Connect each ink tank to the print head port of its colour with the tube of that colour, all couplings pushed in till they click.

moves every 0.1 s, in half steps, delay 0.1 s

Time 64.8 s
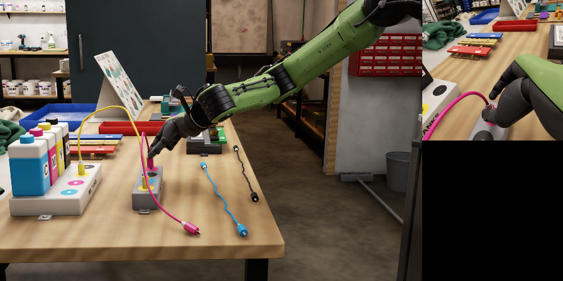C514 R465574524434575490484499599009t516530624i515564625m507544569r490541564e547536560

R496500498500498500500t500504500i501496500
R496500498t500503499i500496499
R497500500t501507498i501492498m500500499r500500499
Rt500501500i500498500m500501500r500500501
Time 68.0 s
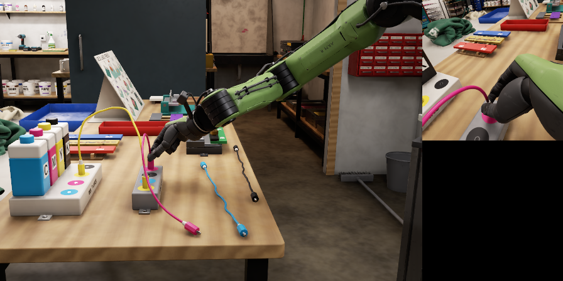C514 R465577524435575486475497597000t520537624i517555624m506545563r490543556e548535563

R497504502499508498500i501490496
R503490500497518500500t497506498i500495498m500500502r500499502
R526474505498524501500t496496500i498505500m500499505r500499505
R555462507502524503500t497489501i498513501m500497508r500497507
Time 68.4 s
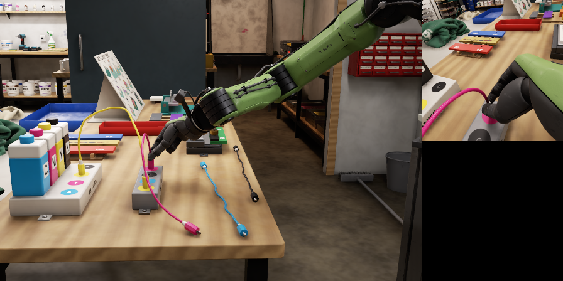C514 R465576524435575490483499599000t517536624i517555624m506545564r490542557e548536561

R574476499499504508500t498487501m500499508r500498507
R573500488493480510500t499491501i499509501r500499505
R561518485492468509500m500501503r500500503
R545520484492468503500m500500502
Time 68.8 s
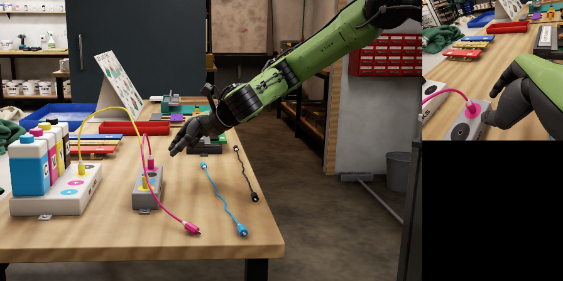C514 R480573523431571486481500598016t515525625i515568625m506543573r490540565e550533567

R525514486494480499500
Rm500500501
hold
R500502500500500500500
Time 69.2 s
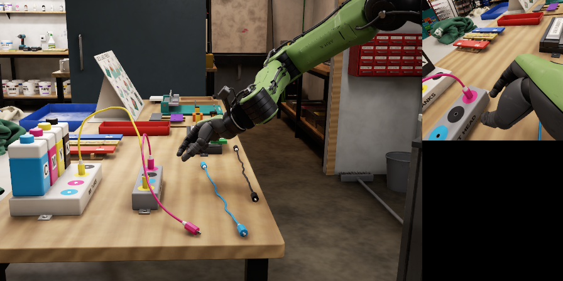C514 R484575521432570476469503595017t515524625i515569625m506543574r490540566e551526574

hold
R500500500
hold
R502490499e500492500
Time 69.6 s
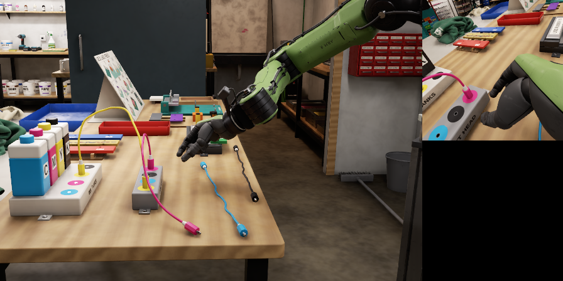C514 R484575521433570476469503595017t515524625i515569625m506543574r490540566e551526574

R500474500e500474500
R500458500e500460500
R500452500e500454500
R501458502e500456500
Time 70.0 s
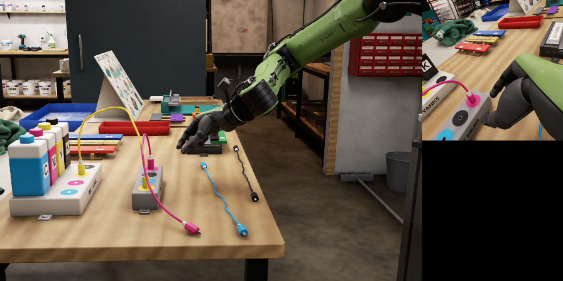C514 R484569521432570476469503595017t515524625i515569625m506543574r490540566e551522574

R501472502e500470500
hold
hold
hold
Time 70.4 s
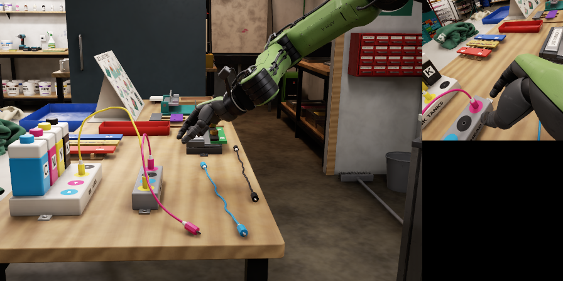C514 R484564521432570476469503595017t515524625i515569625m506543574r490540566e551515574

hold
hold
B502500508
B507500524
R498500497 B512500544
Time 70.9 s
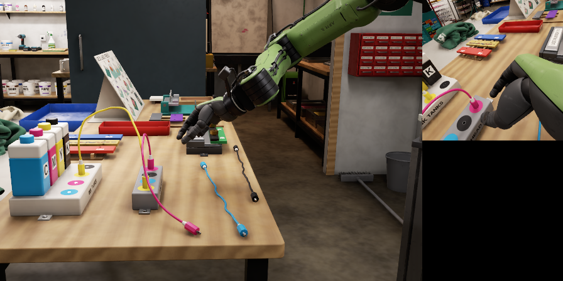C514 R484564521432570476469503595017t515524625i515569625m506543574r490540566e551515574

B516501561
R497500492 B517501569
B517501566
B513501555
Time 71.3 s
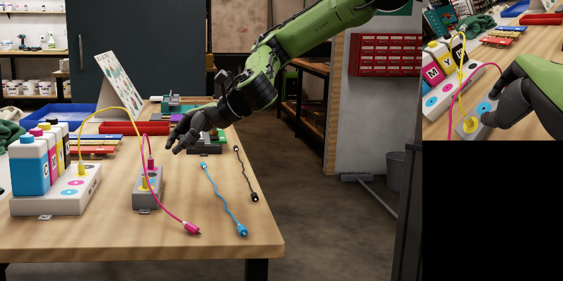C514 R479564494436570467456503590017t515525625i515569625m506543574r490540566e539516556

B509501537
hold
R502500506
hold
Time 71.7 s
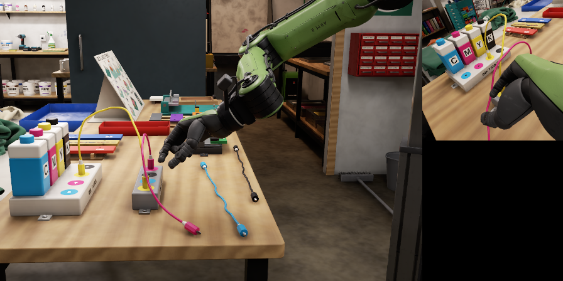C514 R479564472440570460447503585017t515525625i515569625m506543574r490540566e532516540

hold
hold
hold
hold
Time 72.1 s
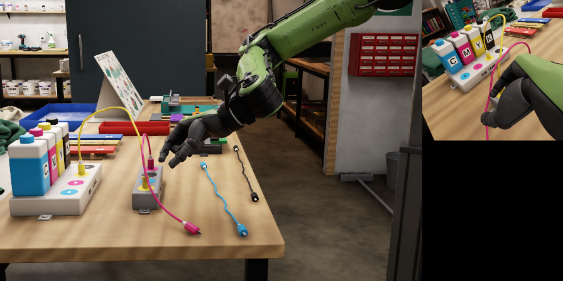C514 R479564474440570460447503585017t515525625i515569625m506543574r490540566e532515541

hold
R502506486503484498500
R503516470506466495500
R503524458510450493500
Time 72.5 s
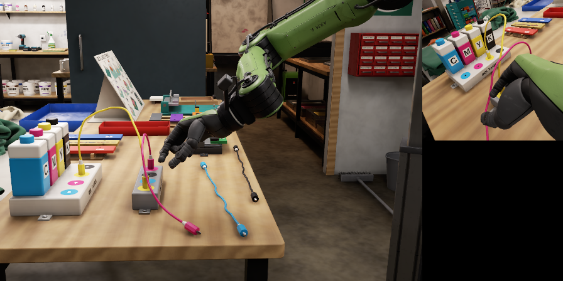C514 R480564473442570459444503583017t515525625i515569625m506543574r490540566e532515541

R503528453512444493500
R506530451511440494500
R506530451509438496500
R505530454506438495500
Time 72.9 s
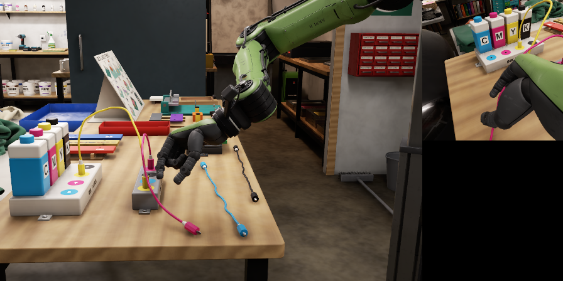C514 R481570463464576446417500556017t515525625i515569625m506543574r490540566e530510543

R506530461505438496500
R507528472502440496500
R508524484498442494500
R509522498499446488500
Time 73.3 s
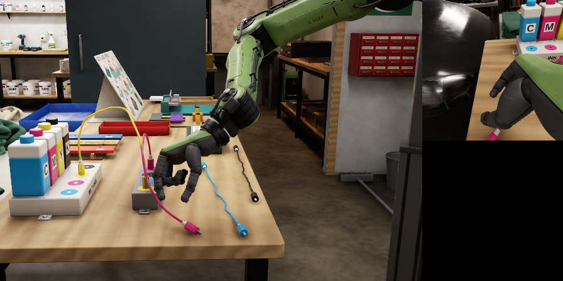C514 R483576455492579439401501515017t515525625i515569625m506543574r490540566e528505544

R511518512499452486500
R511514522502458483500
R512510526506462481500
R512504526508468481500
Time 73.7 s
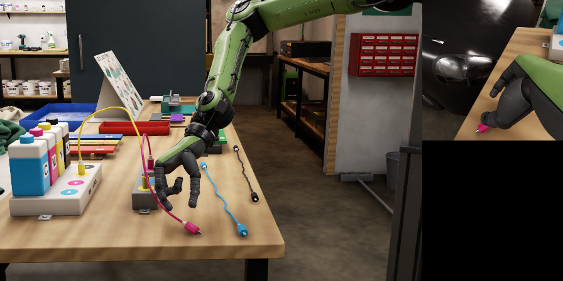C514 R486580456521578442403510480017t515525625i515569625m506543574r490540566e523494542

R510502520509476486500
R507500512506486491500
hold
hold
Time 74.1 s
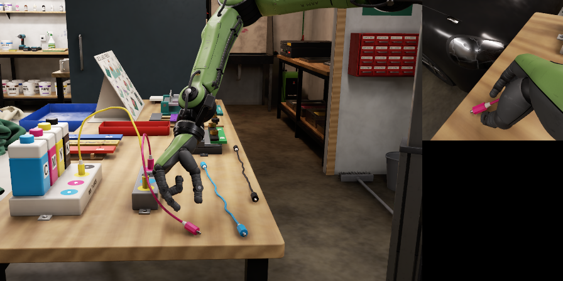C514 R489581461539578451409522464017t515525625i515569625m506543574r490540566e518485536

hold
R502498493484494505500
R504494485466486511500
R506488478455476516500
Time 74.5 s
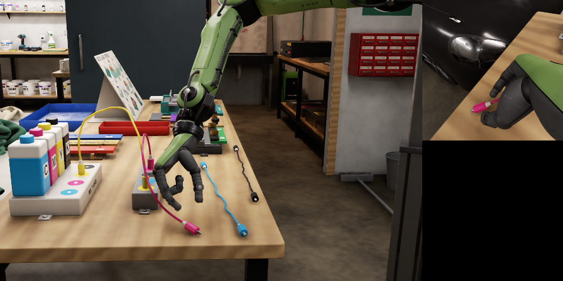C514 R489581461539577449410520461017t515525625i515569625m506543574r490540566e519488538

R505480476456470521500
R496476491476478511500
R488476507503488498500
R485478514530494490500
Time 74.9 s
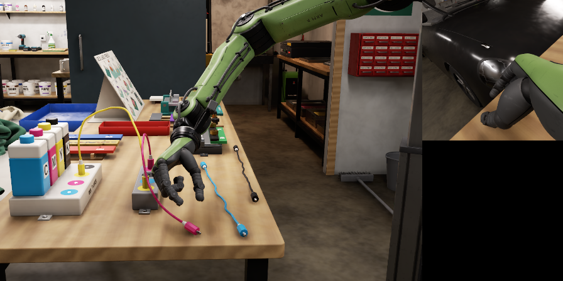C514 R489577457542565437418498443017t515525625i515569625m506543574r490540566e527503544

R490486510543496488500
R497492502543496490500
R499496496535494494500
R501498494520496497500
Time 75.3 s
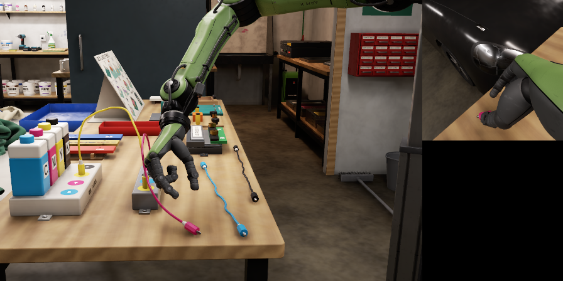C514 R487574460549575456420518442017t515525625i515569625m506543574r490540566e517483534

R500498497509498498500
hold
hold
hold
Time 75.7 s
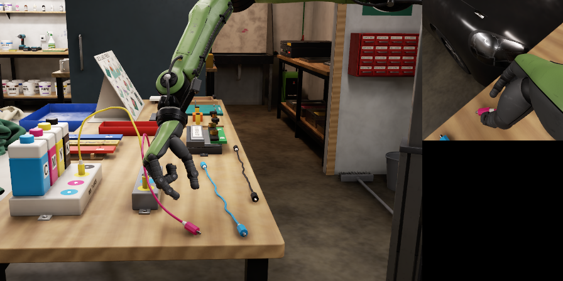C514 R487574459551578465422525443017t515525625i515569625m506543574r490540566e514477528

R500490500e501492502
R500474500e501476502
R501458502e501462502
R503446500e500454500
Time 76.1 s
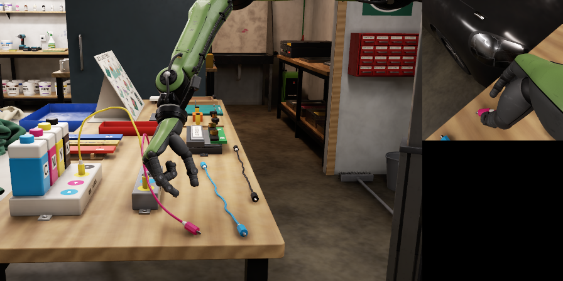C514 R487572459551578465422525443017t515525625i515569625m506543574r490540566e514475528

R503440500e499452498
R503442500e499452498
R501448502e500454500
R502458503e502456503
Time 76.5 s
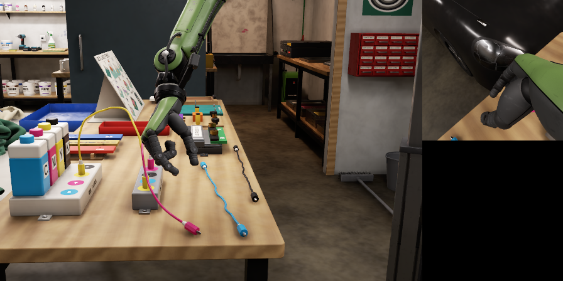C514 R487561459552578464423525442017t515525625i515569625m506543574r490540566e513465527

R504472502e501470504
R504490502
hold
hold
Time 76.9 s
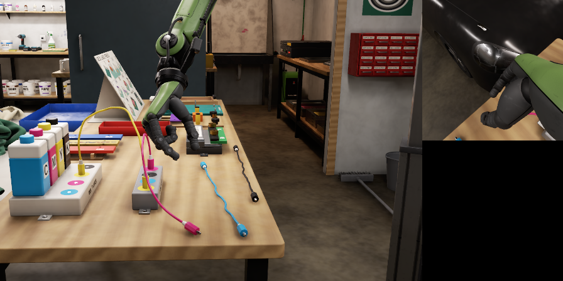C514 R488555459551578465422525443017t515525625i515569625m506543574r490540566e514458528

hold
hold
B499500504
B497500516
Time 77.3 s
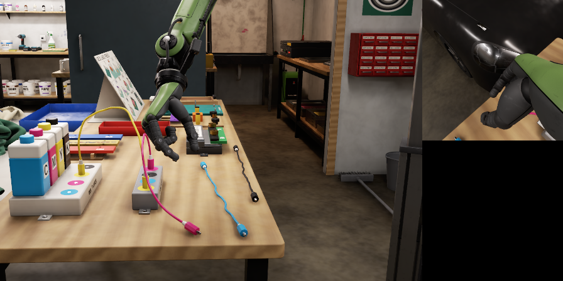C514 R487555459551578465422525443017t515525625i515569625m506543574r490540566e514458528

B495500533
R500498497 B492500550
R502498496 B490499562
R504498495 B488499572
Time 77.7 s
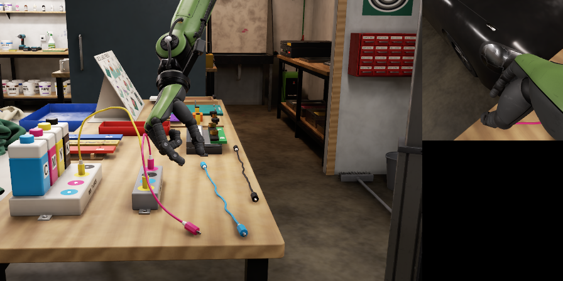C514 R491555450554578468427525437017t515525625i515569625m506543574r490540566e512458520

B488499576
B488499575
B489499569
B490499559
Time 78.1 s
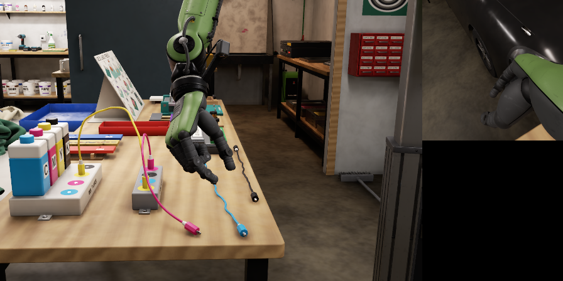C514 R506555425559578480441525423017t515525625i515569625m506543574r490540566e512458498

B492499545
R500500503 B495500528
hold
R497502502
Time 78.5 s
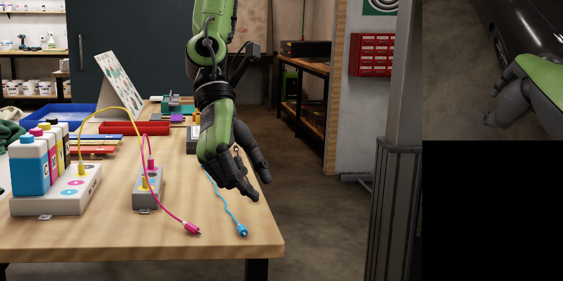C514 R518555410561578488452525416017t515525625i515569625m506543574r490540566e514458483

hold
R498500501
hold
hold
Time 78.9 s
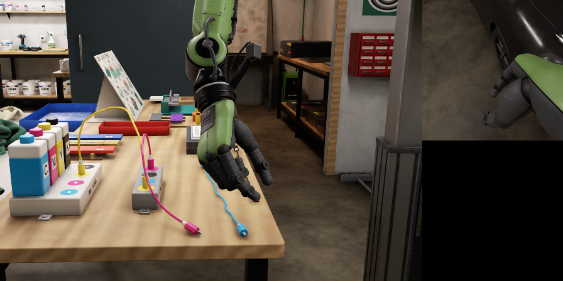C514 R518555410561578488452525416017t515525625i515569625m506543574r490540566e514458483

hold
R493506510485506494500
R487514522468512487500
R476528541456516481500
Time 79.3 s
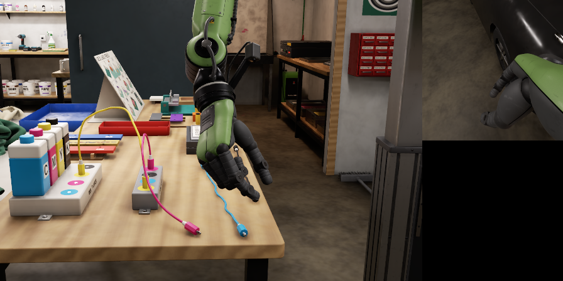C514 R517555411562577485451523416017t515525625i515569625m506543574r490540566e514461487

R468540554453516477500
R455550571470512487500
R447550582492508499500
R440544590512506509500
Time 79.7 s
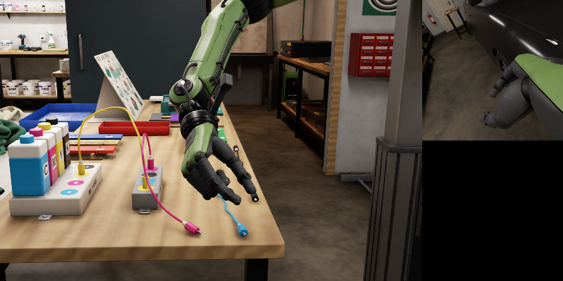C514 R510562421568561458444506417017t515525625i515569625m506543574r490540566e521486506

R436542595524506515500
R436538595530506520500
R439536593532506523500
R447534582535508524500
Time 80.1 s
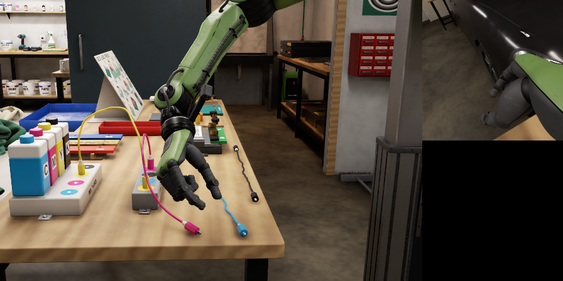C514 R497572441560572464440511421017t515525625i515569625m506543574r490540566e521485510

R456528568536506525500
R470522550534506522500
R481514532528504517500
R492508516517502510500
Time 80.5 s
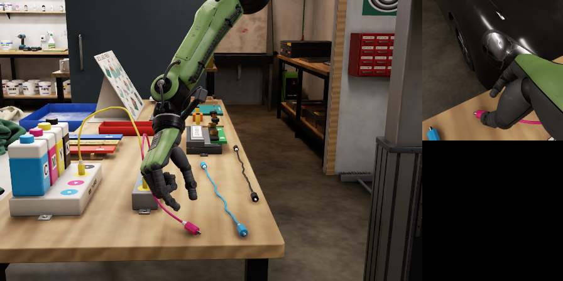C514 R487579456545587481434519428017t515525625i515569625m506543574r490540566e519478510

hold
hold
hold
R508514497491498504500t500502500i500498500
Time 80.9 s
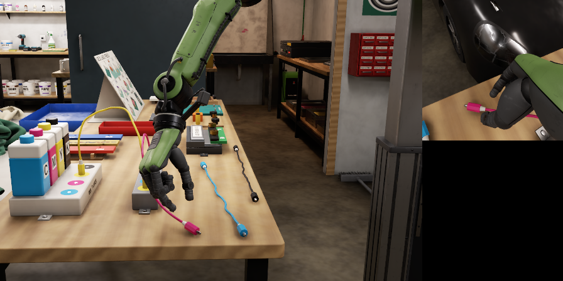C514 R486580458541591488432521430017t515525625i515569625m506543574r490540566e518475508

R517530492483498510500
R522538489481496512500
R519536488484492515500
R514532492486490515500
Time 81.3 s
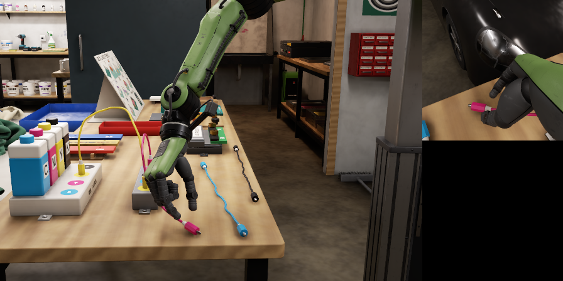C514 R488585457536591480432511427014t515526625i515567626m506543574r490540566e522483514

R510526493491490514500
R505516496
hold
hold
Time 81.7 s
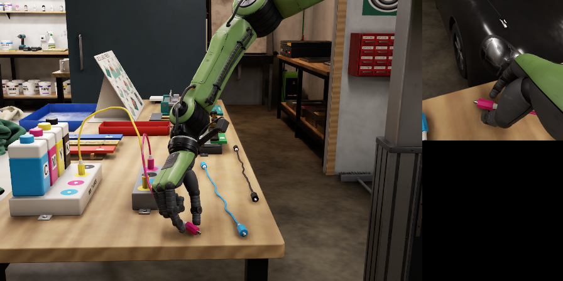C514 R490590455529593476437500423014t515526625i515567626m506543574r490540566e526491516

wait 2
R500502500500502500500t500505500i500495500
R500504500t500506500
R500504500500502500500t500506500i500494500
R500502500500502500500t500506500i500494500
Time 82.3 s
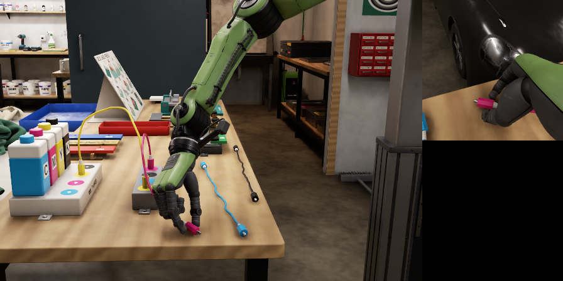C514 R490591455529593475436499423008t515530625i515564626m506543574r490540566e527492516

Rt500506500i501494500
Rt500503499i500497499
Rt501507497i501493497m500500498r500500499
Rt501511496i502489496m500500497r500500497
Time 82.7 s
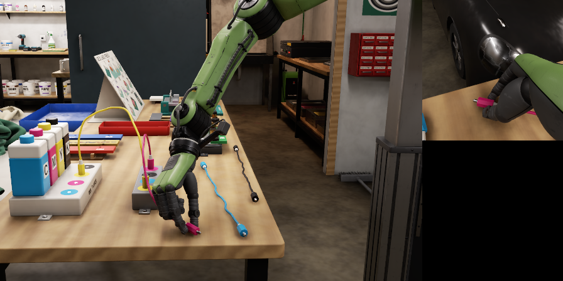C514 R490591455528593475435499424004t515533625i515561626m506543574r490540566e527492516

Rt501512496i502488496m500500497
Rt501512496m500500497r500500497
R496484498503492500500t502517494i503483494m500500497r500500497
R488458494507478502500t502520493i503481493m500500497
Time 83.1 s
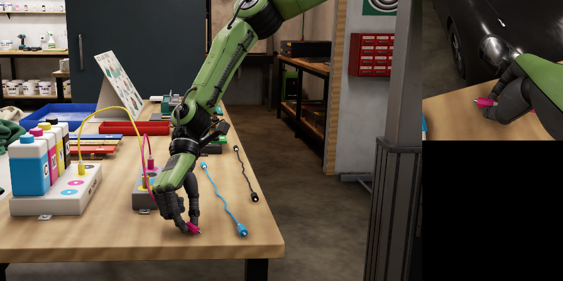C514 R490591455528593475435499424003t515534624i516560625m506544571r490540563e527492516

R472446486514474512500m500500497r500500497
R455456474520480527500i503481492m500500497r500501497
R443472470523492540500m500500497
R438484477523504548500
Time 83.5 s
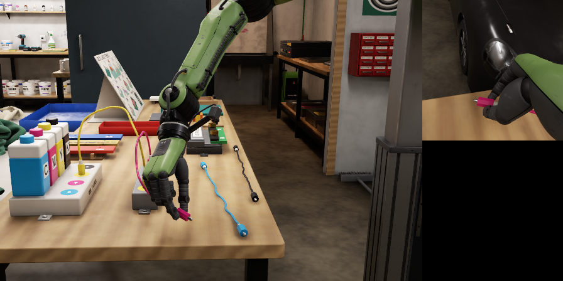C514 R484583453522597488447501415002t515535624i516559625m507544567r490540559e520481511

R440490490523512550500m500500497r500501498
R444490499521514549500
R452484506523512550500
R464480512526512548500m500501499r500502499
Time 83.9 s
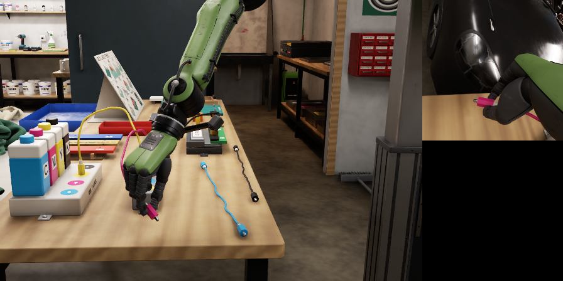C514 R470580451487599504443496418002t515534624i516559625m507544564r490542557e518477506

R480476510530508547500
R498470504534506545500
R509462506537504542500
R510454510542502539500
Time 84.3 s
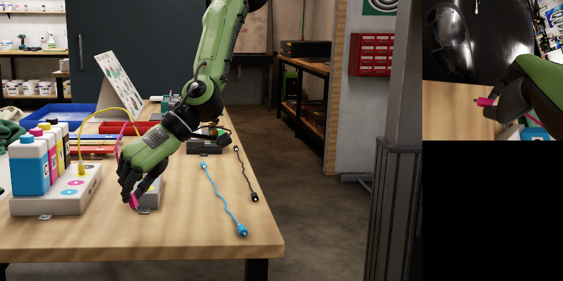C514 R464575453456586525440492421003t515534624i516559625m507545563r490544555e518479506

R495454526544502535500
R471454549547504533500
R447454567547504530500
R432456576546504525500
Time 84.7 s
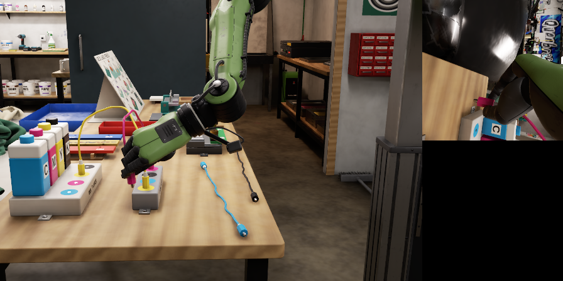C514 R462564459438561549439501421003t515534624i516559625m507545563r490544555e519479505

R431458574541502522500
R435460566533502518500
R441466554525500514500
R448476544516498508500
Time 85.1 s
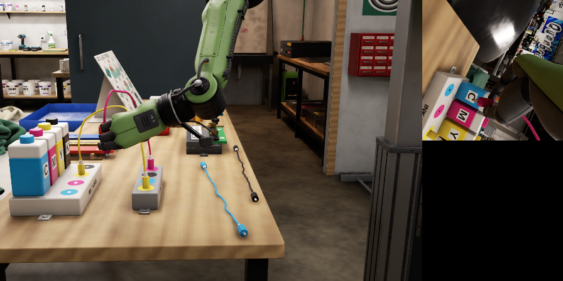C514 R448554475431534564437514424003t515534624i516559625m507545563r490544555e517476504

R464486529
R482492513
hold
hold
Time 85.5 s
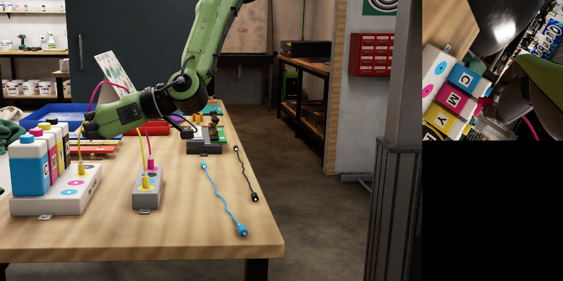C514 R439551482429526565437518425003t515534624i516559625m507545563r490544555e517473503

hold
R502500499
B501500499
B509500492
B524500480
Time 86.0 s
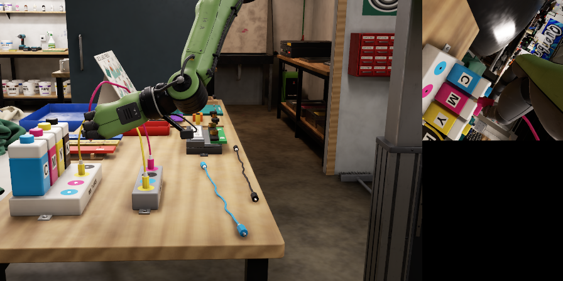C514 R439551481429527565437517425003t515534624i516559625m507545563r490544555e517473503

R500500497 B540499464
R500502493503500500500 B551498453
B554497451
B549498457
